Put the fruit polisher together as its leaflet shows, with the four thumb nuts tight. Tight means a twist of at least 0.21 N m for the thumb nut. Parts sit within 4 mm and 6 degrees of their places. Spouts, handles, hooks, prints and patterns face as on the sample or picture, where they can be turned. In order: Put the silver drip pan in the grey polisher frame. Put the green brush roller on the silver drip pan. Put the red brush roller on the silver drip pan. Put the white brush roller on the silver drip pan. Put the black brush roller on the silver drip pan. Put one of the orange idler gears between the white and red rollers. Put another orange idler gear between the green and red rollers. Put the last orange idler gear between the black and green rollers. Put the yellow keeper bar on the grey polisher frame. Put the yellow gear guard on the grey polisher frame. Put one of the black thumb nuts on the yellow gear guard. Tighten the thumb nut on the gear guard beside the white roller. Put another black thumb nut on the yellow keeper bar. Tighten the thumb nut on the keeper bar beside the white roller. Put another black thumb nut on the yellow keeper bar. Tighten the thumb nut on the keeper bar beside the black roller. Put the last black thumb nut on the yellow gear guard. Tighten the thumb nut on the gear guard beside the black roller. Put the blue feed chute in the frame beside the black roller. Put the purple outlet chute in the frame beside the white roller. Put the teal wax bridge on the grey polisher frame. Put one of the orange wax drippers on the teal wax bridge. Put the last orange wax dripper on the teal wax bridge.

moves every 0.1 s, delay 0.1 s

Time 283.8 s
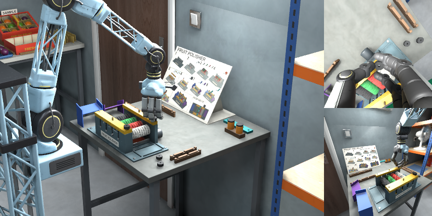C524 R491740785500600500477500403020t500481675i530498674m500524678r470499674e404603753

R501500498500527499500m500483494
R500500498500526500500
R500500498500519500500
R500500498500513500500
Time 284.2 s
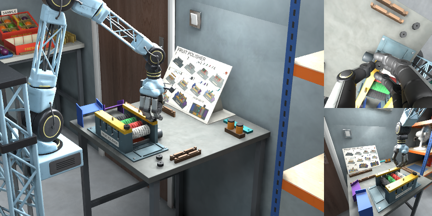C524 R491740785500600500445500416020t500481675i530497674m500525679r470499674e403603753

R500500498500510500500
R500500500500500500500
hold
hold
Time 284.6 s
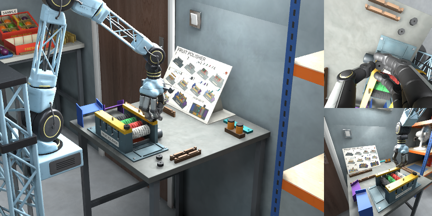C524 R491740785501600500441501420020t500482675i530497674m500525679r470499674e403603754

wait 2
Rt500514495
Rt500507498m500491498
Rt500499500m500500501
Ri500501500m500501500r500501500
hold
Rt500500499i500502500m500501499r500502500
Rt500499499i500503500m500501499r500503500
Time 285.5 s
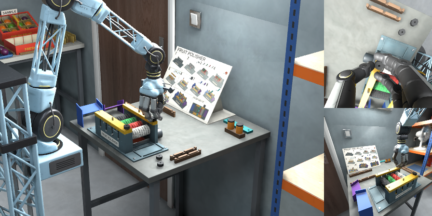C524 R491740785501600500441501419024t500479676i530498674m500527679r470500674e403603753

Rt500495500i500507501m500505500r500507501
Rt500490500i500517503m500507500r500517503
Rt500489501i500518503m500507500r500519504
Rt500493500i500519502m500503499r500519503
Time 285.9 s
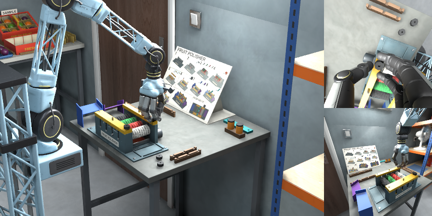C524 R491740785501600500441501420035t500473675i530509676m500532679r470511675e403603753

Rt500498500i500514501m500500499
Rt500501500i500509501m500498500r500507501
R500496500t500502500i500505501m500498500
R500490500m500497500
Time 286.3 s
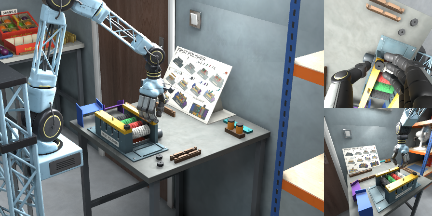C524 R491740785501600500441501420040t500469676i530525677m500533678r470526678e403603753

R500483497500499500500m500497500
R501481493500497500500m500497500
R502489484500495500500m500497500
R504505473500495500500m500497500
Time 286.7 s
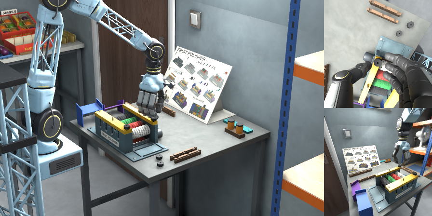C524 R491733783501600500443501418036t500471676i530526678m500530678r470526678e400602750

R505520461500494501500
R506528452500494501500
R506531447500493500500
R506531446500492500500
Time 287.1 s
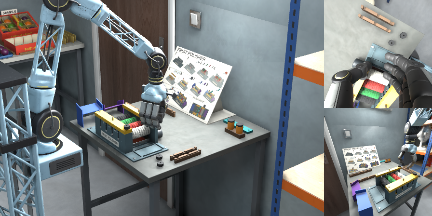C524 R494742767500600501450500413033t500471676i530526678m500527678r470526678e403602749

R506531446499492500500
R506531448499493500500
R506529455499493499500
R505525463499494499500
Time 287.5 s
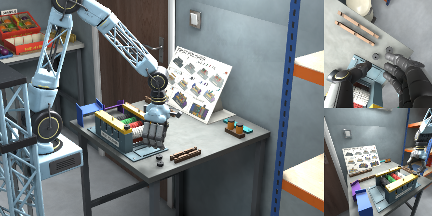C524 R497754746500600501460500409033t500471676i530526678m500527678r470526678e413604750

R503520474499496500500
R501514483500498500500
R501510491500499500500
R500506496
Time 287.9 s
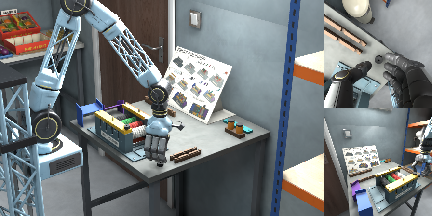C524 R498762736500600501465500406033t500471676i530526678m500527678r470526678e421607750

R501504500499499500500
hold
R500500500
hold
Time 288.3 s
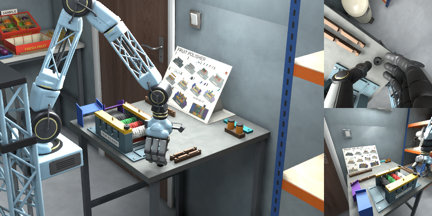C524 R498764735500600500465500406033t500471676i530526678m500527678r470526678e423608750

hold
Rt500499500i500501500r500501500
R500501500500499500500m500501500r500502500
R500504501500497500500
R501506501500495500500i500501500
R501506501500494500500
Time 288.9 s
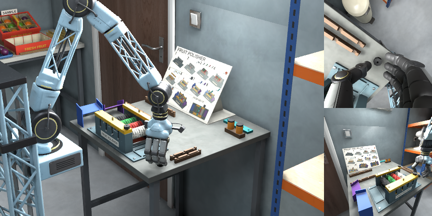C524 R498765736500600500468500405035t500470676i530527678m500528678r470528678e424608750

R500506500501495500500
R499506500501496500500
R500506500500497500500
R500506500500497500500
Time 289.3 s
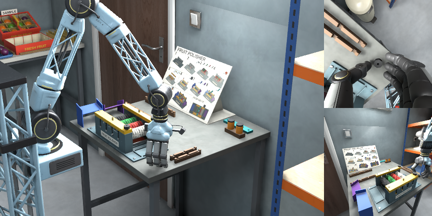C524 R498767736500600500475500403035t500470676i530528678m500528678r470528678e426609750

R500506500
R500506499
R500506500
R500506500
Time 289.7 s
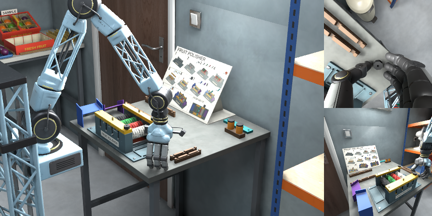C524 R499769736500600500477500403035t500470676i530528678m500528678r470528678e428610751

R500500500
hold
hold
hold
hold
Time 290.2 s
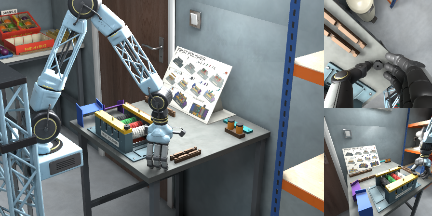C524 R499770735500600500477500403035t500470675i530528678m500528678r470528678e428610751

hold
Rt500501500i500499500m500499500r500498500
Rt500504500i500495500m500495500r500495500
Rt500508500i500492500m500492500r500492500
Rt500510500i500490500m500490500r500490500
Rt500504500i500495500m500495500r500495500
Rt500498500i500496500m500501500r500496500
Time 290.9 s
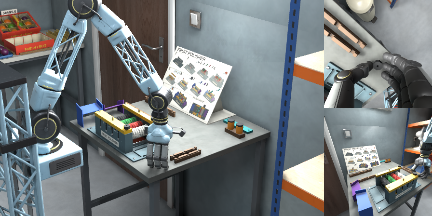C524 R499769735500600500477500403023t500476676i530520678m500522679r470520678e428610751

Rt500503499i500501500m500497499r500500499
Rt500507497i500499499m500496498r500498499
Rt500510497i500498499m500494498r500497499
hold
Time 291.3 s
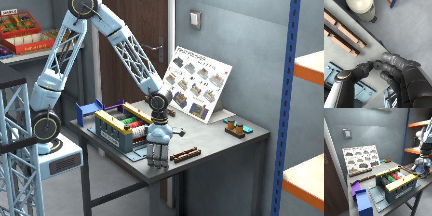C524 R499769736500600500477500403022t500477675i530518677m500522678r470518677e428610751

Ri500498499m500492498
Ri500498499
Rm500491498
R500499500i500499500
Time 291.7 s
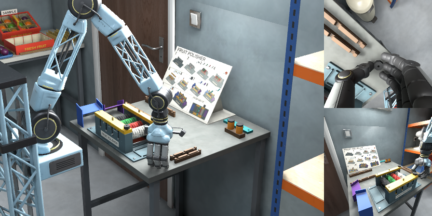C524 R499769736500600500477500403021t500478675i530516676m500523678r470515677e428610751

R500497500
R500495500
R500494500
R500493500
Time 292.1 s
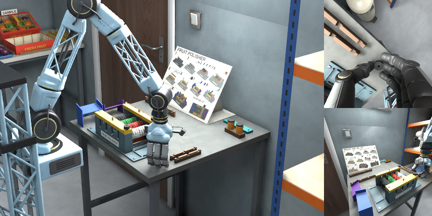C524 R498768736500600500477500403021t500479675i530515676m500524679r470515677e427610750

R500492500m500489497r500499500
R500490500
R500489500
R500488500
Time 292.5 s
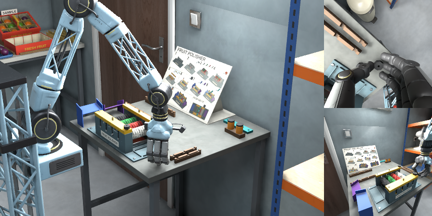C524 R499765736500600500476500403021t500479675i530515676m500523679r470514677e425608750

R500486500
R500486500500498500500
R500487500500495500500
R500485500500488500500
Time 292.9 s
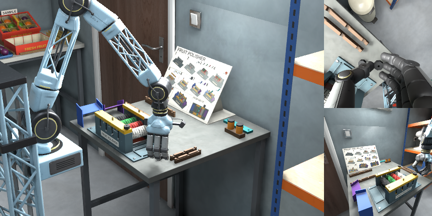C524 R498759736500600500478500402021t500479675i530515676m500523679r470514677e420607748

R500481500500481500500
R499477502500474500500
R498476504500471500500
R496480507500474501500
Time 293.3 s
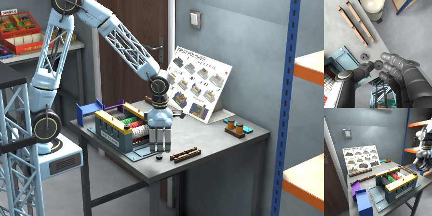C524 R498751736500600500507500400021t500479675i530515676m500523679r470514677e414604744

R496485510500478501500
R496490511500480500500
R495492511500479500500
R493492514500474500500
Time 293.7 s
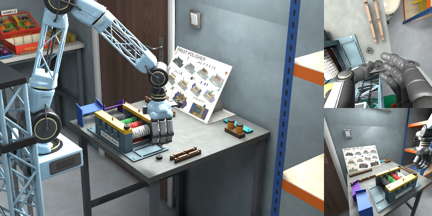C524 R496745740500600500538500408021t500479675i530515676m500523679r470514677e408602741

R492491519500468501500
R489491524500464500500
R488491527500463500500
R486491529501462501500
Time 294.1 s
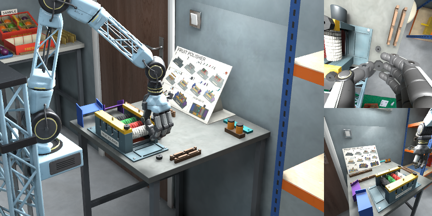C524 R493742748500600499575499434021t500479675i530515676m500523679r470514677e403601739

R486491529500462501500
R487492529500462501500
R487492529501463500500
R487492529501463500500
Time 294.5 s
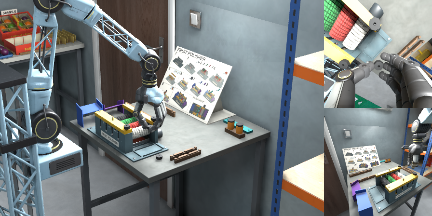C524 R487738760500600499598500482021t500479675i530515676m500523679r470514677e398600738

R486491529501462500500t500506499i500499500m500488496
R486491530500462501500
R487491530500462501500
R487491530500462501500
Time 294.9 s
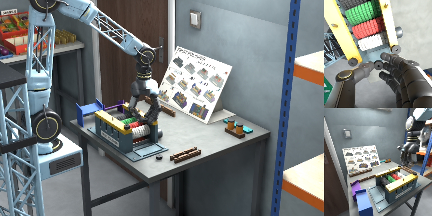C524 R481735771500600499594500535021t500478675i530514676m500523679r470514677e393599737

R486491529501462501500
R487492529501462500500
R487492529501462500500
R486492529500462501500
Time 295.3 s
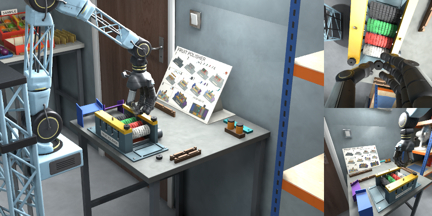C524 R476731783501600500562500578021t500478676i530514676m500523679r470514677e391599737

R486491529500463501500
R487491529500463500500
R487491530501462500500
R487492529501462501500
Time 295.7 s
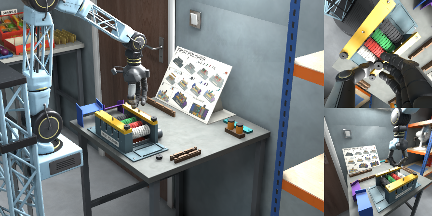C524 R470728795501600499514501599021t500478676i530514676m500523679r470514677e389599737

R487492529500462501500
R487491529500462500500
R486491530500462500500
R486492529501462501500
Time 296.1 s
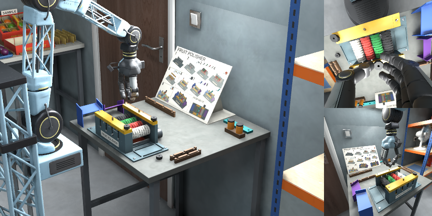C524 R464724807501600499461501592021t500478676i530514676m500523679r470514677e389599739

R487492529501462501500
R488494528500462501500
R488496526500462500500
R489501523500462500500
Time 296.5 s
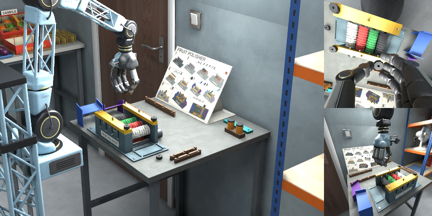C524 R459721819500600499419501559021t500478676i530514676m500523679r470514677e390599742

R490504520501462500500
R493508518501462501500
R494512515500463501500
R495516511500463500500
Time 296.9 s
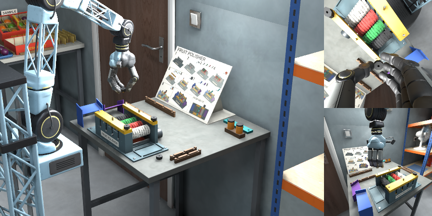C524 R455723827500600500400500508021t500478676i530514676m500523679r470514677e392600745

R496519508501464500500
R497519505501468500500
R499518503500474500500
R499514501500481500500
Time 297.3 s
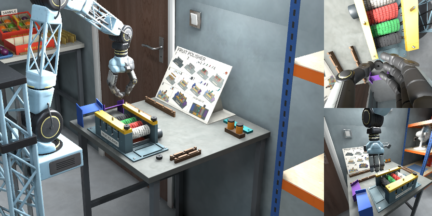C524 R453731830500600500408500462021t500478676i530514676m500523679r470514677e396601750

R499510501500487500500
R499505500501493500500
R500503500500496500500
hold
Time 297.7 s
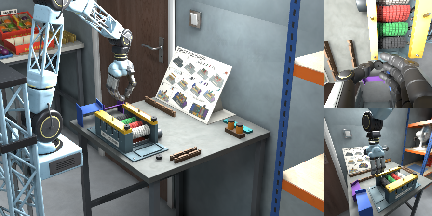C524 R453735830500600500415500447021t500478676i530514676m500523679r470514677e398602752

hold
R500500500
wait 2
R501501500
R503501499
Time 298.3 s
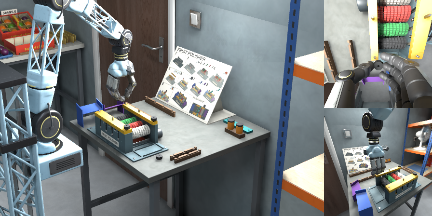C524 R453735830500600500416500446021t500478676i530514676m500523679r470514677e398602752

R505502499
R506502499
R506502499
R506502499
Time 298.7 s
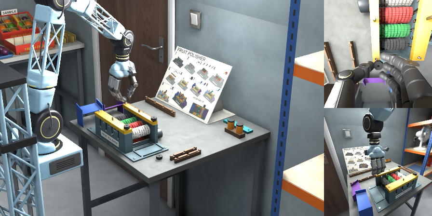C524 R455736830500600500416500446021t500478676i530514676m500523679r470514677e399602753

R506502498
R505503499
R503504499
R501505500
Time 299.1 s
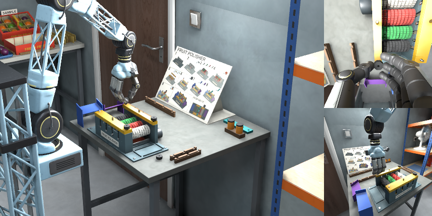C524 R457737830500600500416500446021t500478676i530514676m500523679r470514677e400602753

R500505500
R500506500
R500500500
hold
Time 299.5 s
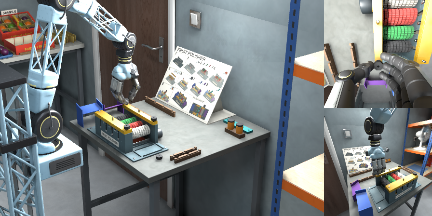C524 R457738830500600500416500446021t500478676i530514676m500522678r470514677e401602754

hold
hold
hold
hold
hold
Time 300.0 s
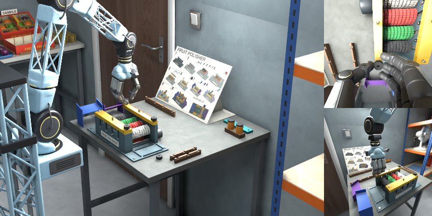C524 R457738830500600500416500446021t500478676i530514676m500522678r470514677e401602754

R499503499
R499505499
R499507499
R500500500
hold
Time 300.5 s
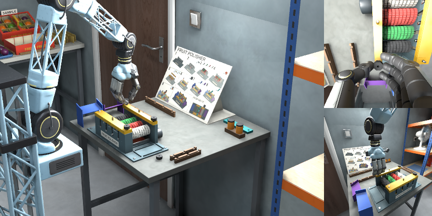C524 R457738830500600500416500446021t500478676i530514676m500521678r470514677e401602754

hold
hold
hold
hold
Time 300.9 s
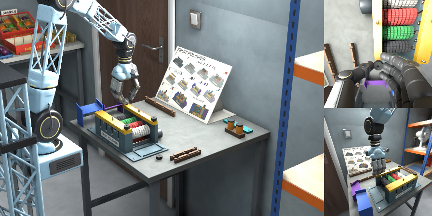C524 R457738829500600500416500446021t500478676i530514676m500522678r470514677e401603754

R500499500
R500498500
R500498500500499500500
R499499499
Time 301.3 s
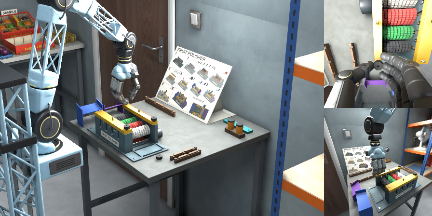C524 R457738830500600500416500446021t500478676i530514676m500522678r470514677e401602754

hold
R499500499
R500501500
R500503500
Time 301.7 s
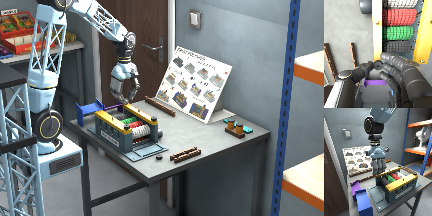C524 R457738829500600500416500445021t500478676i530514676m500522678r470514677e400602754

R500505500
R500506499
R500506500
R500506500
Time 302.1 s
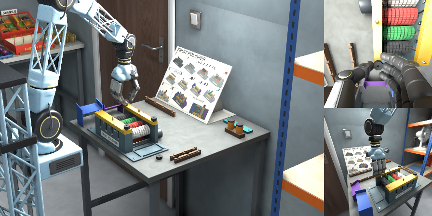C524 R457740829500600500416500445021t500477676i530514676m500522678r470514677e401603754

hold
R500499500
hold
hold
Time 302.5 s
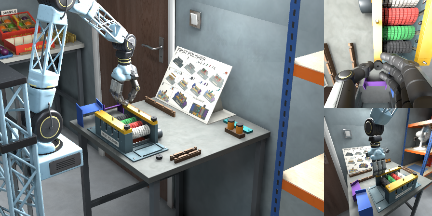C524 R457740829500600500416500445021t500478676i530514676m500522678r470514677e401603755

hold
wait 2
R500501499501507500500t500509497i500499500m500488496r500498499
R500501500501515500500t500510497i500498500
R500501500501525500500
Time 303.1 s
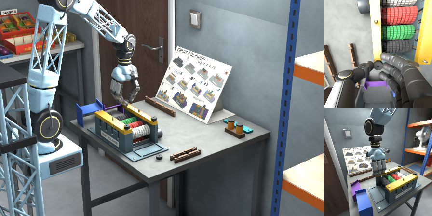C524 R457740829500600500413500451021t500478676i530514676m500522678r470514676e401603754

R500501500500533500500
R500500499500540500500
R500501500500543500500
R500501500500544500500
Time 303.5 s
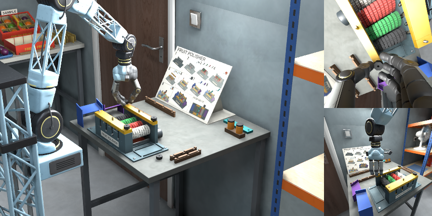C524 R457740829500600501400500496021t500478676i530512676m500522678r470513676e400603755

R500500500500545500500
R499500500500545500500
R499501500500545500500
R499501500500545500500
